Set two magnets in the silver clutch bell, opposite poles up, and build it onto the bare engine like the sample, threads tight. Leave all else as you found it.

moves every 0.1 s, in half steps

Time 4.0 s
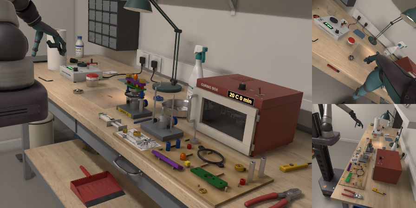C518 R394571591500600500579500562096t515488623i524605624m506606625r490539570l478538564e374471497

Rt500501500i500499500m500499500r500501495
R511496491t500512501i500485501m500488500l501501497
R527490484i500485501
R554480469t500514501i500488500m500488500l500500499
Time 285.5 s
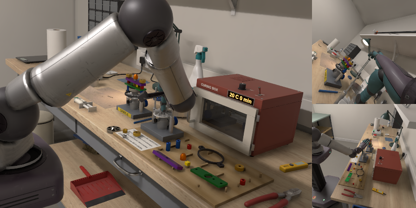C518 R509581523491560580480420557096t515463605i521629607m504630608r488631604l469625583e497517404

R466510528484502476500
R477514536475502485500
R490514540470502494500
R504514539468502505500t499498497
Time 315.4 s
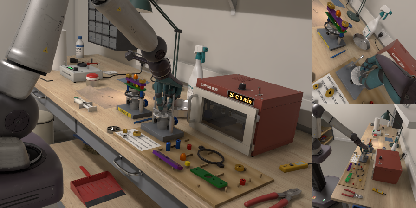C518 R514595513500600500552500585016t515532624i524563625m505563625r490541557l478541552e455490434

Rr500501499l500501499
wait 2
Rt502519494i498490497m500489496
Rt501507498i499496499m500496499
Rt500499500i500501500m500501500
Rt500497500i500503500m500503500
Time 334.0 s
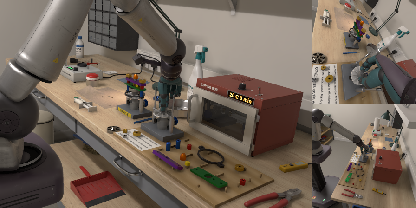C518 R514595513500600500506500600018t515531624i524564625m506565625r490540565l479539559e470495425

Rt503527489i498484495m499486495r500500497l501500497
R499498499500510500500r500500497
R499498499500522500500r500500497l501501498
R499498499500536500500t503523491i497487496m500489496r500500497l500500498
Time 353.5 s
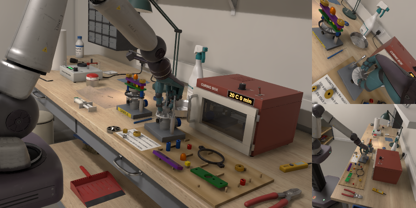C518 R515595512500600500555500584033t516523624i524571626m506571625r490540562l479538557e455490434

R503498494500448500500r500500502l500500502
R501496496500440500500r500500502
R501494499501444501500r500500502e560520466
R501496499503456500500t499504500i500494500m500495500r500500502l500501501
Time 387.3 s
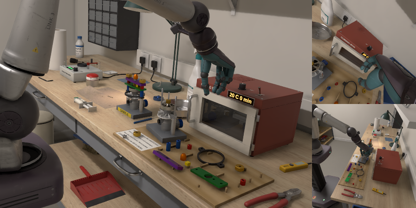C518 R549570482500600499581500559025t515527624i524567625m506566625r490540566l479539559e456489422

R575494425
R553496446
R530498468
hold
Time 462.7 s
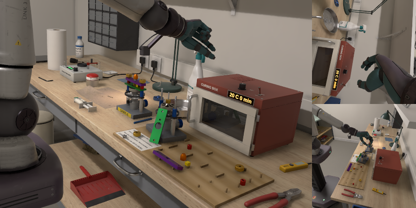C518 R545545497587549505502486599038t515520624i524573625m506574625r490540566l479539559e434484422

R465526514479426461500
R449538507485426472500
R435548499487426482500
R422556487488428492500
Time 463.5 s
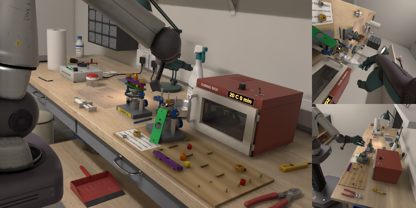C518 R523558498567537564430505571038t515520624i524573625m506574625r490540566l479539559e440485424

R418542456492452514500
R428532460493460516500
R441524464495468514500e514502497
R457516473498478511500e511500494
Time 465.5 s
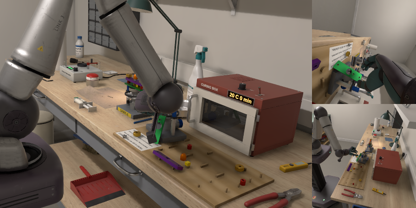C518 R508592492541547578412499547038t515520624i524573625m506574625r490540566l479539559e462493436

hold
hold
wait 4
R504506507
R509512517
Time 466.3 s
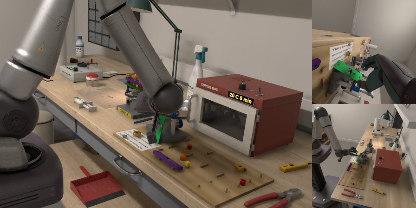C518 R508593493541547578412499547038t515520624i524573625m506574625r490540566l479539559e462494436

R513516524
R514518526
R513516524
R511514521
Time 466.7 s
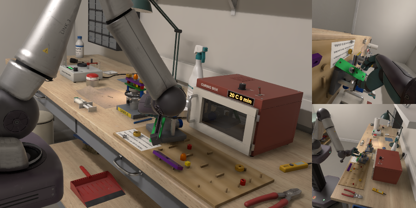C518 R510596497541547578412499547038t515520624i524573625m506574625r490540566l479539559e465496439

R509510517
R508508515
R505506510
hold
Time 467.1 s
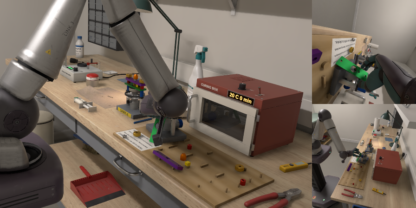C518 R512597499541547578412499547038t515520624i524573625m506574625r490540566l479539559e467498441

hold
hold
Rt500505500i500495500m500496500
hold
Rt500505500i500495500m500496500
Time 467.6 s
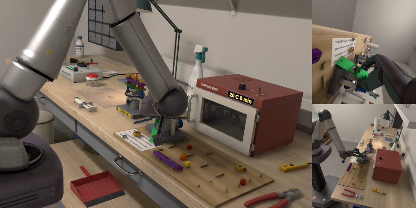C518 R512598500541547578412499547030t515524625i524569625m506570625r490540566l479539559e467498441

R500498497t500504500i500495500m500496500
Rt500499500i499500500m500496500
Rt500504499i499498500m500499500
Rt501513497i499495499m500497499r500501498l500500498
Rt502520495i499491498m500494498r500500497
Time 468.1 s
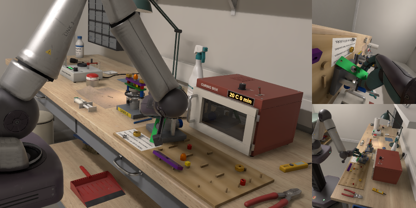C518 R512597500541547578412499547029t515525624i523568626m507569625r490540565l479539559e467498441

R497494494t502521494i499490497m499491497l501500497
R493488488i499488496m499490496r500500497
R489476479r500500497l501501498
R485464472i499489497l501500498
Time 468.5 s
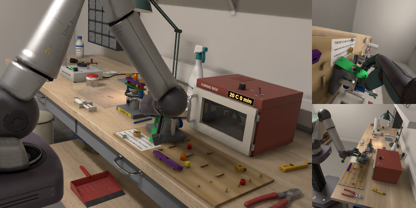C518 R511596498541547578412499547027t515526624i524568625m506568625r490540561l479539556e466497440

R482448467499500499500m500491497r500501497l500500498
R481434465
R481416465r500501497l500501498
R485398472
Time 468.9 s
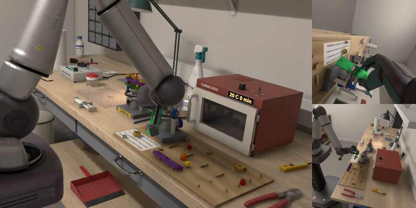C518 R508587493542547578412500547027t515526624i524568625m506568625r490541558l479540553e458491433

R489384479
R491376483r500501499l500501498
R493386488
R495408490
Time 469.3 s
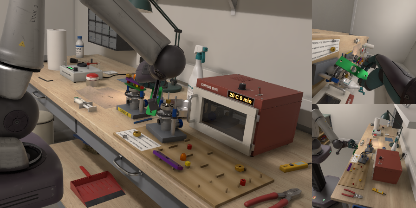C518 R507571491542547578412500547027t515526624i524568625m507568625r490541557l478541551e444486425

R496438493r499501499
R498464496
hold
hold
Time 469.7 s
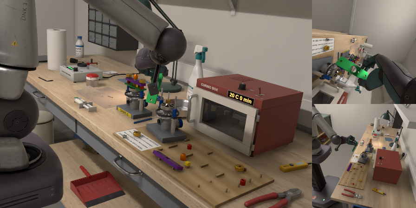C518 R507561490541547578412500547027t515526624i524568625m507568625r489542556l478541551e440485421

hold
hold
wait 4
R503496497503512503500
R507494498504522507500
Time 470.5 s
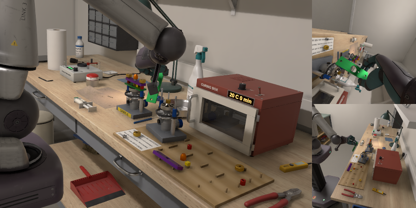C518 R507560490543547577413499549027t515526624i524568625m507568625r489542556l478541551e439485421

R510490498507536510500
R514490500510546512500
R517488499510552515500
R517488499512552517500
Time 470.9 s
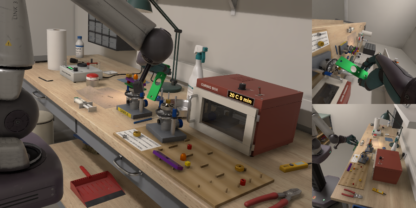C518 R510559490556547569425492566027t515526624i524568625m507568625r489542556l478541551e434484417

R518488501510552518500
R518488501512550519500
R518488501511548521500
R518490501509546522500
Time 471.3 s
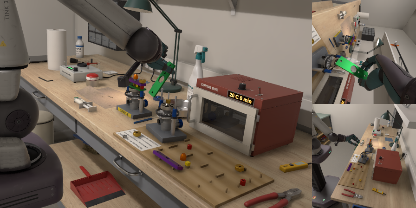C518 R513557490568550554448481583027t515526624i524568625m507568625r489542556l478541551e428484413

R520490502509546522500
R519494506509544525500
R519494506509544525500
R519496506509542528500
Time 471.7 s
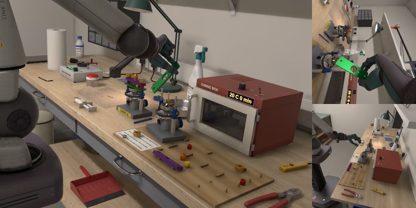C518 R517556491572558537476470592027t515526624i524568625m507568625r489542556l478541551e425484410

R517496508509542528500
R517498508508542529500
R519500509507540531500
R519502509508540532500
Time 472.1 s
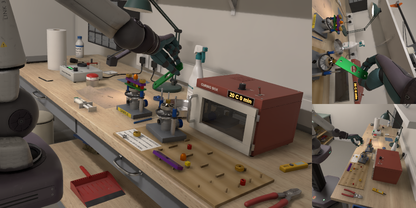C518 R520557492569569524503465593027t515526624i524568625m507568625r489542556l478541551e424484409

R519504512510540534500
R516506512510540534500
R513506512507534531500
R510506507504528525500
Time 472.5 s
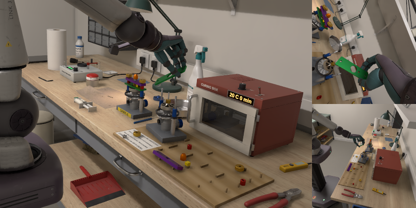C518 R522558494559579514529463589027t515526624i524568625m507568625r489542556l478541551e426484411

R510504507503524520500
R509502505503522517500
R510506507504524523500
R512510511505530530500
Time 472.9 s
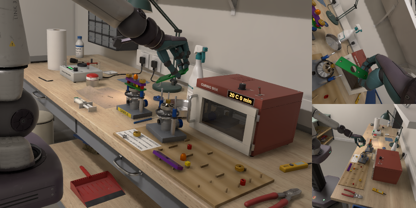C518 R524560495552585508544466583027t515526624i524568625m507568625r489542556l478541551e428484413

R515514514507536537500
R516516515507540542500
R516518515507542542500e530504547
R515518517506544544500
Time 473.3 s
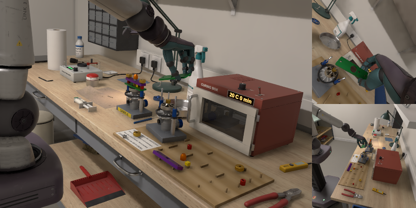C518 R526563497532595502568476569027t515526624i524568625m507568625r489542556l478541551e433484418

R515520519506544544500
R516520518506544544500
R516520515506540541500
R513518512505536535500
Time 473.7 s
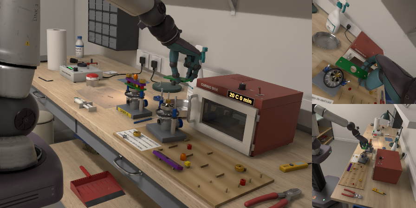C518 R527566500512599499584490553027t515526624i524568625m507568625r489542556l478541551e438485427

R507524507504526525500
R503534503
R500540500
R500542497500502503500
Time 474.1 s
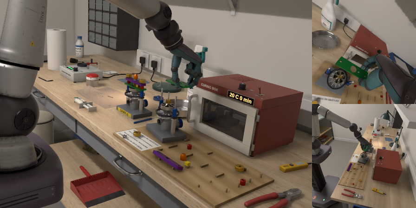C518 R528571501501600500590499543027t515526624i524568625m507568625r489542556l478541551e442487432

R500532497
hold
R500506497
hold
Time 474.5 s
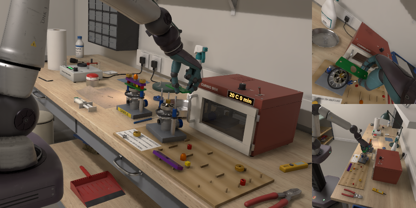C518 R528575501500600500590500543027t515526624i524568625m507568625r489542556l478541551e443487433

hold
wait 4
R487500499504500501500
R476504502506502503500
R465506503509502503500
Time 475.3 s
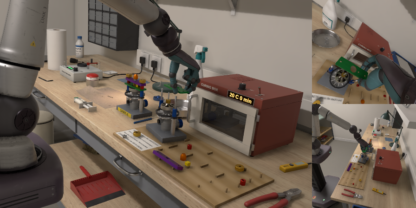C518 R526576501499600502590500543027t515526624i524568625m507568625r489542556l478541551e443487433

R462508503509502503500
R470510502
R483514501
R492510500
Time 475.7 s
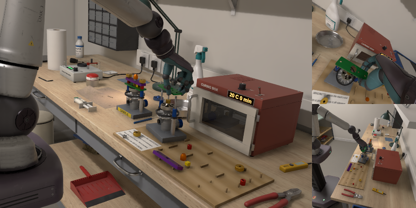C518 R522577502499600505591499542027t515526624i524568625m507568625r489542556l478541551e441486431

hold
hold
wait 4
R500500494
R500502494
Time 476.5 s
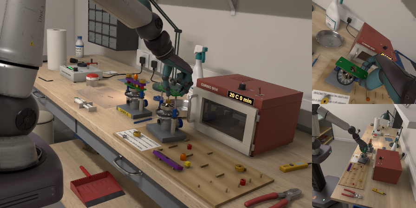C518 R521579502498600505591499542027t515526624i524568625m507568625r489542556l478541551e441486432

hold
hold
R500500497
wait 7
R497500497
hold
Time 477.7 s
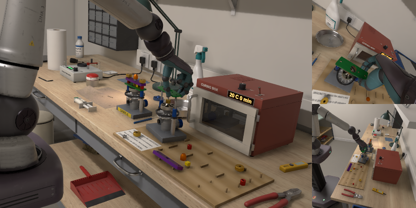C518 R521579502498600505591499542027t515526624i524568625m507568625r489542556l478541551e441487432

R497502497
hold
R500502497
hold
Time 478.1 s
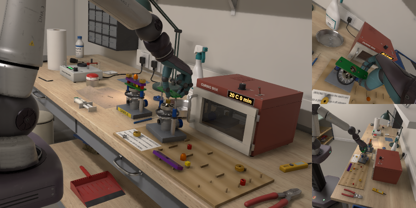C518 R521580502498600505591499542027t515526624i524568625m507568625r489542556l478541551e441487432

hold
hold
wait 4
R498514496
R498528496
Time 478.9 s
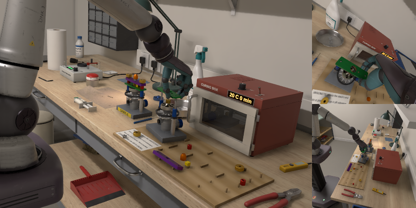C518 R521581502498600505591499542027t515526624i524568625m507568625r489542556l478541551e441487432

R498542496
R500546497
R499540499
R499530499t502515496i499492498m500493497
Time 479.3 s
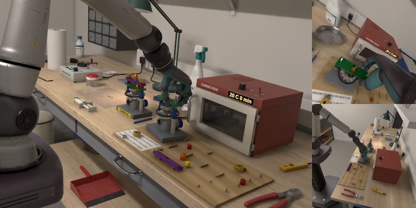C518 R521587502498600505591499542027t515526624i524568625m507568625r489542556l478541551e443488436

R497518497t501505499i500497499m500497499
Rt500499500i500501500m500501500
R500502497t500497500i500503500m500503500
Rt500496500i500504500m500504500
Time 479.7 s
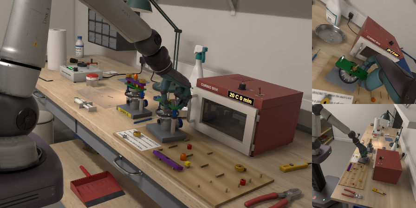C518 R521589502498600505591499542032t515523624i524570625m507570625r489542556l478541551e443488437

hold
Ri500502500r500499502l500499501
Rr500499504l500499503
R500496497l501498506
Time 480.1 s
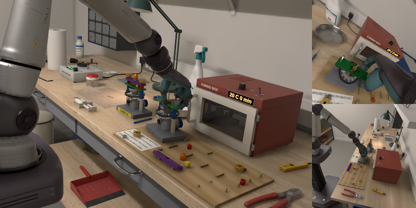C518 R521590502498600505591499542037t515521624i524573625m507573625r490541559l478540553e443488437

R500480497r500499506
R500460494500502500500
R501438482500512500500r500499505l500500503
R502428460500528500500r500500502
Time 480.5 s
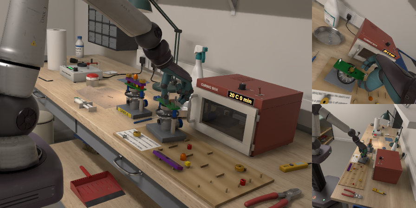C518 R521583501498600505592500539037t515521624i524573625m507573625r490540565l478539558e442487434

R506440426499558501500m500501500r500500502
R511462392496588502500l501500501
R514482368496610502500
R518492352494622500500
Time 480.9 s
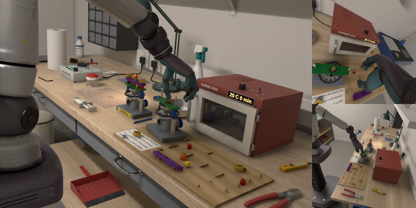C518 R523577485499600504600501494037t515521624i524573625m507574625r490540566l479539559e436486431

R519496345494628500500
R518500344494628500500
R514518362494614500500
R511540386494594500500
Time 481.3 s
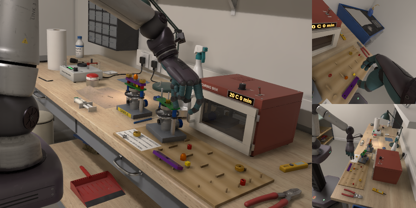C518 R526578462500600502575501434037t515521624i524573625m507574625r490540566l479539559e436486434

R506572423496562502500
R503598456496534502500
R501614479
R501614490
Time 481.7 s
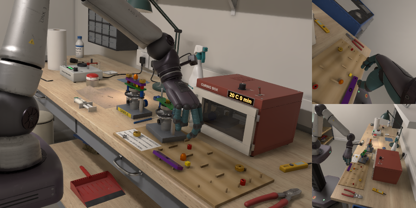C518 R527594455500600500560500420037t515521624i524573625m507574625r490540566l479539559e441490444

R500596494
R498570496
R497542497
R497520497
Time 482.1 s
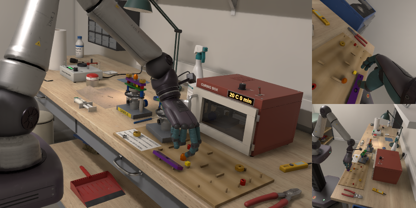C518 R527604455500600500560500420037t515521624i524573625m507574625r490540566l479539559e445495452

hold
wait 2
Ri500501500
Rt500497500i499505501m499497499
Rt499488502i497515502m498484489
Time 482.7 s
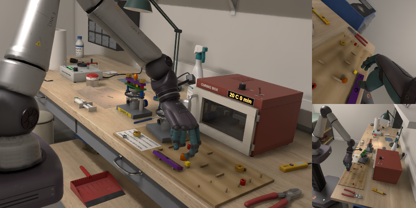C518 R527605455500600500560500420039t515520624i524574626m507573625r490540566l479539559e445495453

Rt500476501i495524501m498475473
Rt500473498i494525497m500475459
Rt501480496i496516496m500488466
Rt500490497i496507497m501498482
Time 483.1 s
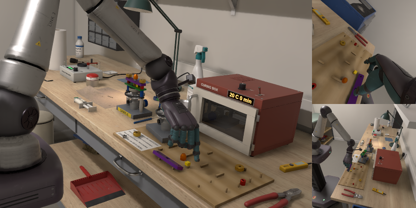C518 R527605455500600500560500420065t515492624i518600626m505544583r490540566l479539559e445495453

Rt500496499m501500492
Rm501499496
hold
hold
